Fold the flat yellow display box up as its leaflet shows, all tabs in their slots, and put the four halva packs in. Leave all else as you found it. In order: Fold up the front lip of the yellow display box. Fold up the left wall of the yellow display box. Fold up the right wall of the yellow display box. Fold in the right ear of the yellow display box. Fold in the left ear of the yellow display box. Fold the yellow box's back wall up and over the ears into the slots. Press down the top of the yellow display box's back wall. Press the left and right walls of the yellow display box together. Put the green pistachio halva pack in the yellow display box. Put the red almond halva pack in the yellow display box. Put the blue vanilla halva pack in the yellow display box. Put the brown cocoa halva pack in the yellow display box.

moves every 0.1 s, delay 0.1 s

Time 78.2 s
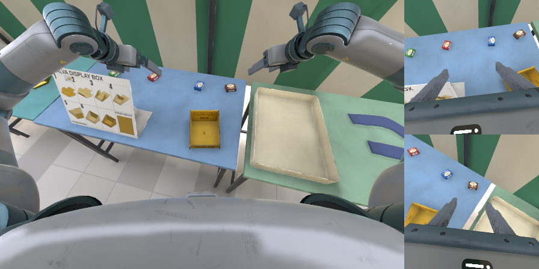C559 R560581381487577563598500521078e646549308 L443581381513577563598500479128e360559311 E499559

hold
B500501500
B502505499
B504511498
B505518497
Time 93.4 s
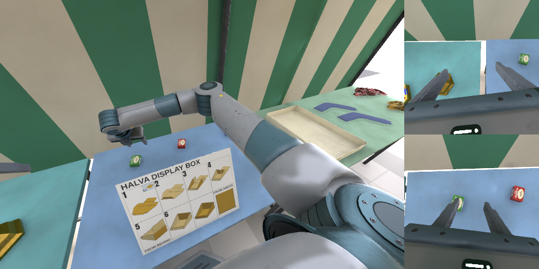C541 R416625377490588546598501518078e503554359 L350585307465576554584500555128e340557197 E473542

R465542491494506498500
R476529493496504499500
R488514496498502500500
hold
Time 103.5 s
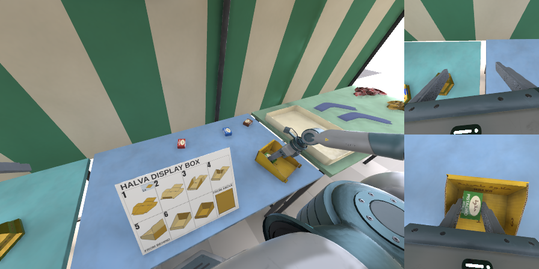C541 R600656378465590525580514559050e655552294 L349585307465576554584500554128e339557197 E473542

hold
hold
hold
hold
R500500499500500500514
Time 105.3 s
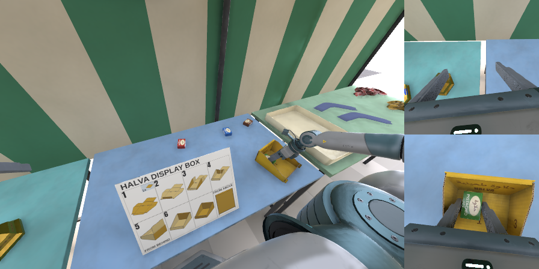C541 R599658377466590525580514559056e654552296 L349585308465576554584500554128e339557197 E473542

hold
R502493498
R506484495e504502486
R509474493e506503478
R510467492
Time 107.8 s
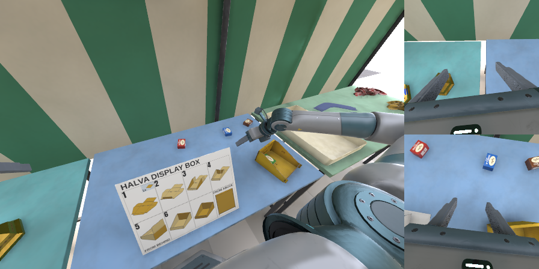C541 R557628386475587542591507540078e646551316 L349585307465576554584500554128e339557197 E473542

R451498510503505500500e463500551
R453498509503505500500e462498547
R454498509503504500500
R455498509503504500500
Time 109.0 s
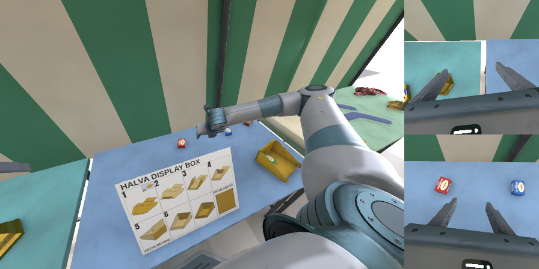C541 R504627399485583554597503523078e597552361 L350585307465576554584500555128e339557197 E473542

R454504509503505500500
R458504509503505500500
R464507508503505500500
R469508507503505500500
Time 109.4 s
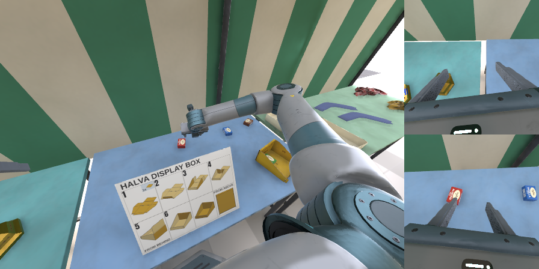C541 R487628403489581558599502516078e577554368 L350584307465576554584500555128e340557197 E473542

R473509505503504500500
R477512505503504500500
R476516505503505500500
R474522506504506500500e459516500
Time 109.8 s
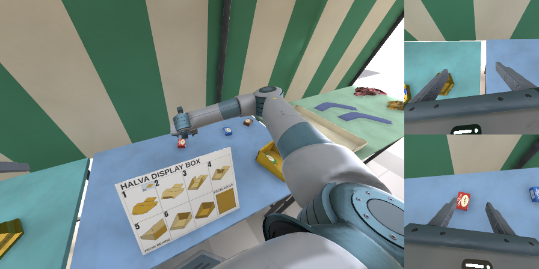C541 R477632405493579561599501511078e564558370 L350584307465576554584500554128e340557197 E473542

R476521505503506500500
R485513503
hold
hold
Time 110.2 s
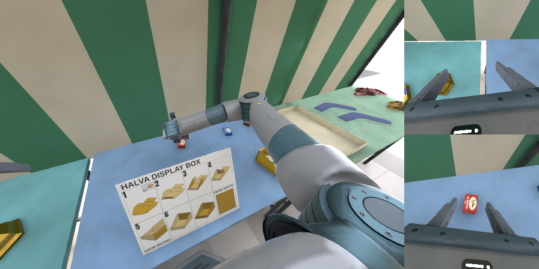C541 R469639407498577564600500504078e552563370 L350585307465576554584500554128e340557196 E473542

hold
hold
hold
hold
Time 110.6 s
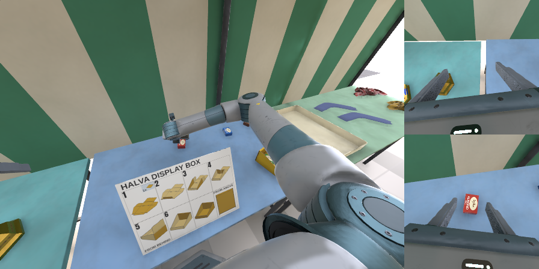C541 R468639407497577564600500504078e552563370 L350585307465576554584500554128e340557196 E473542

R501500500
R502500500
hold
hold
hold
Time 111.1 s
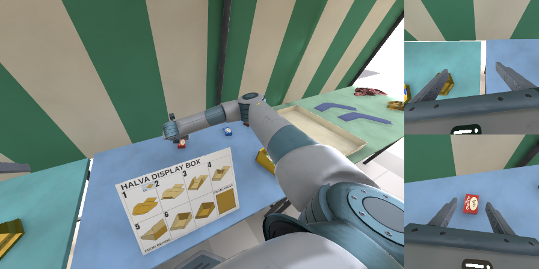C541 R468640407497577564600500504078e552564370 L350585307465576554584500554128e340557196 E473542

R502513506
R502526512
R503535515
R502535514
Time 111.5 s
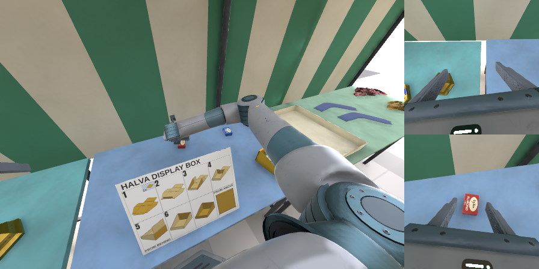C541 R469645410498577564600500504078e552566370 L350585307465576554584500554128e340557196 E473542

R502532512
R501528510501500500486e492515496
R501519506
R501511502
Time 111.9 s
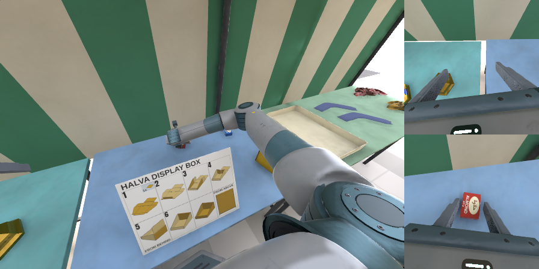C541 R469657414498577564600500504064e550573368 L350585307465576554584500554128e340557196 E473542

R501504500
hold
hold
R501500500500500501481
hold
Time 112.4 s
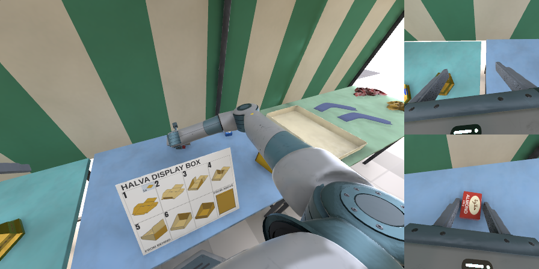C541 R469659415498577564600500504064e549574368 L350586307465576554584500554128e340557196 E473542

hold
hold
R501499499500500500495
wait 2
R501488499
R502477499
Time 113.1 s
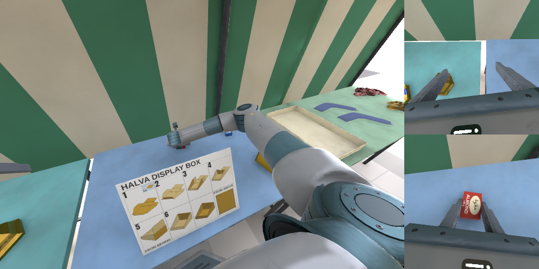C541 R469659415497576564600500504050e549574368 L350586307465576554584500554128e340557196 E473542

R504467500
R507464499500499500500
R512463498500498499500e514476505
R517463497500497499500
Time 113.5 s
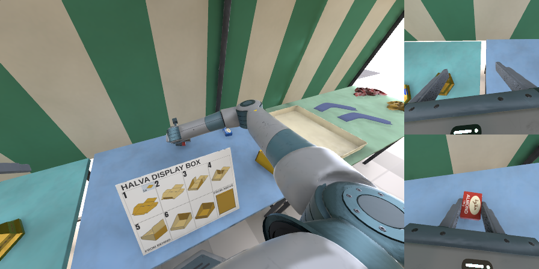C541 R470649414497577564600500505050e554568369 L350586307465576554584500554128e340557196 E473542

R520465496500496499500
R522468495500495499500
R522473495501495499500
R523478495501496499500
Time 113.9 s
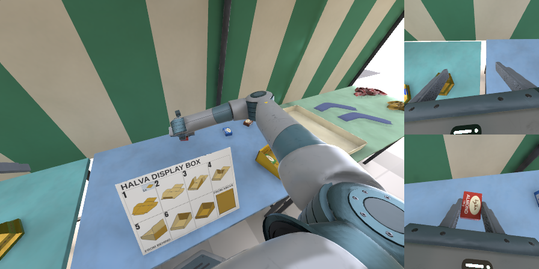C541 R475638413495577564600499509050e560561370 L350585307465576554584500554128e340557196 E473542

R525482495500496500500
R529485494500496499500
R534487493500496499500e536490494
R538488492500496499500e540490492
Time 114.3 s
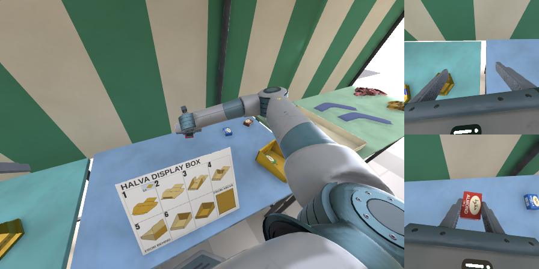C541 R483631411492576564599498514050e571557369 L350585307465576554584500554128e340557196 E473542

R542489491500496499500e543489490
R546492490500496499500e547492487
R550493489501495499500e554494482
R554494489501495499500e559496477
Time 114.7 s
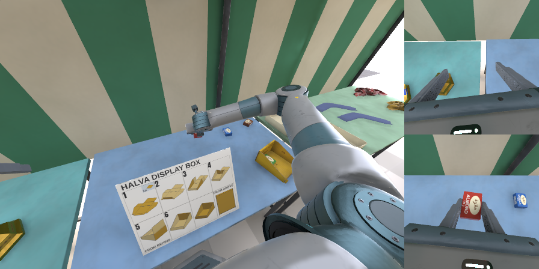C541 R497628408490576564598497519050e586554366 L350585307465576554584500554128e340557196 E473542

R558495488500495499500e562495472
R559498487500495499500e562495468
R555499488500495499500
R551499488500496499500
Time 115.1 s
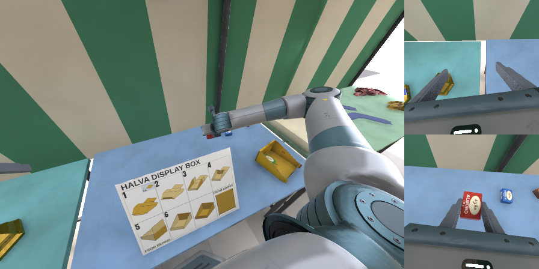C541 R516627404486576564597496525050e607552356 L350585307465576554584500554128e339557196 E473542

R547499489500496499500
R546499490500496499500
R546499490501496499500
R546499490501496500500
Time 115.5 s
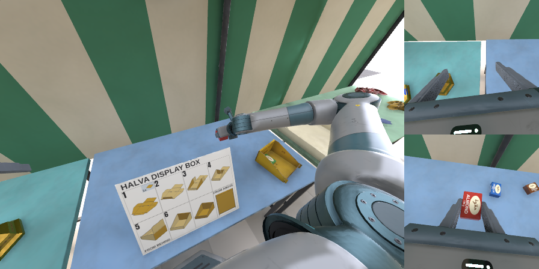C541 R533627401484576563595495530050e624552344 L350585307465576554584500554128e339557196 E473542

R546499489500496500500
R546499489500496499500
R545499489500496499500
R546499490501496499500
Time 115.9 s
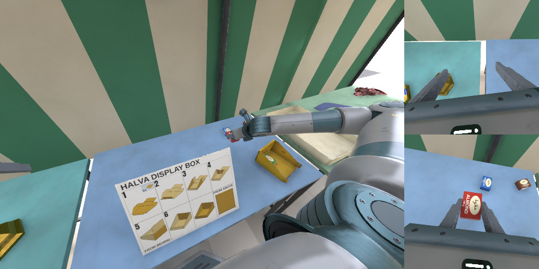C541 R550627397481576562593494536050e641552324 L349585307465576554584500554128e339557197 E473542

R550499489501496499500
R556499488500496499500e531499440
R560499487500495499500e529500437
R562499486500494499500
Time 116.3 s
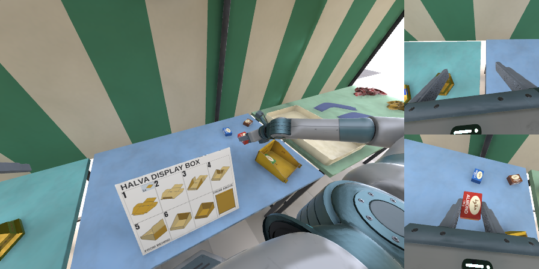C541 R565627394479576562591493540050e649551310 L349585307465576554584500554128e339557197 E473542

R560499487501494499500
R556499487501494499500
R551500488501495499500
R546500490501495499500
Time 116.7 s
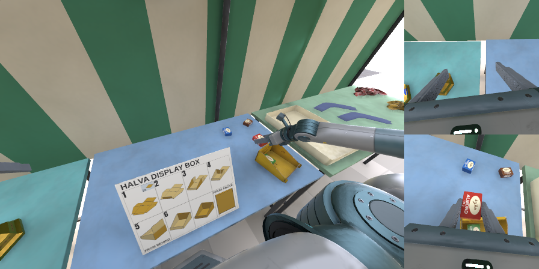C541 R585627389475576560588492546050e656549289 L349585308465576554584500554128e339557197 E473542

R540500491501496499500
R536500492500496499500
R530500493500496499500
R526501493500496499500e501490488
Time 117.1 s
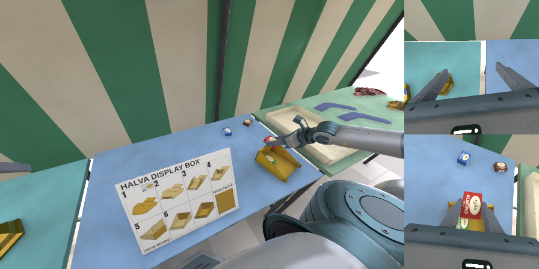C541 R600628386473576559585491551050e658544279 L349585308465576554584500554128e339557197 E473542

R529503492501494498500
R533505492501493498500
R526503493501494499500
R515501496
